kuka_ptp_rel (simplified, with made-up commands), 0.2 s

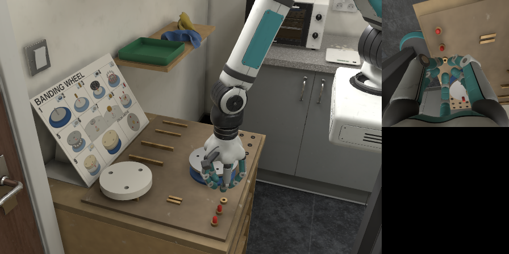R joints -36 34 124 -1 22 101, 401 245 949, 0 0 -100, 43 -90 1, 26, tips 0 -21 147, 20 -7 147, 12 17 147, -12 17 146, -20 -6 147. Torso joints 823. Base. Camera 231 990 1562, 28 -81 -51, -94 -34 2

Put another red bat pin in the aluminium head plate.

PTP_REL {A1 -2.24, A2 2.89, A3 -1.84, A4 -0.05, A5 -1.10, A6 -0.47}
GRIP(25.6)
